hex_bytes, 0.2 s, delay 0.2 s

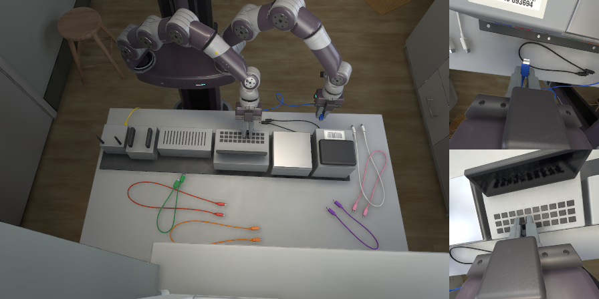R 66 1040 533, -2 87 -49, -100 1 6, 13. L 361 1052 621, -3 99 -10, -100 -2 6, 15. Base. Camera 1139, -2 91 41, 100 2 0

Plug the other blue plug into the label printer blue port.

7F57FD7FA800800800DDE8807758DD800800800FF4800800800
